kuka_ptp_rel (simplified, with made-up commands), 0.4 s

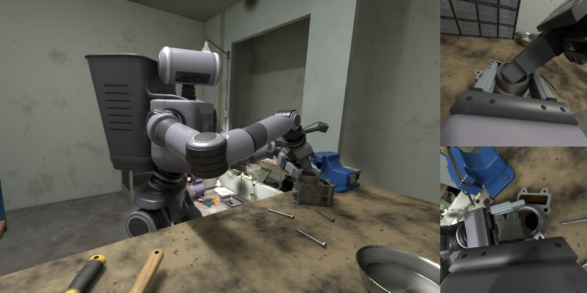R joints 77 49 -67 105 -99 64 37, 530 -149 113, 44 48 -76, 37 -87 -34, 0. L joints 49 1 -52 83 -132 38 -8, 532 -163 93, 44 -86 -26, -89 -46 0, 66. Torso joints 338. Camera 361 -907 297, -17 97 -17, 98 18 3

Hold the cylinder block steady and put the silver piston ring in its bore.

R: PTP_REL {A1 0.04, A2 -0.06, A3 -0.01, A4 -0.05, A5 -0.06, A6 0.02, A7 -0.05}
R: GRIP(9.0)
L: GRIP(55.6)
